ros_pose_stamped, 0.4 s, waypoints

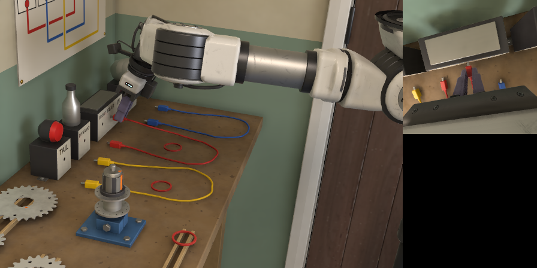R 791 -299 45, 36 -4 -93, -11 -99 1, 12. Base. Camera 453 935 586, 11 -90 -41, -99 -15 8
pose: {position: {x: 0.7907, y: -0.2991, z: 0.0454}, orientation: {x: 0.981, y: -0.052, z: 0.184, w: 0.012}}
gripper: {position: 0.0118}
base: {forward: 0.0000, left: 0.0000, turn_left: 0.000}

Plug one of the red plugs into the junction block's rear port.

pose: {position: {x: 0.8043, y: -0.2992, z: 0.0446}, orientation: {x: 0.981, y: -0.052, z: 0.186, w: 0.012}}
gripper: {position: 0.0004}
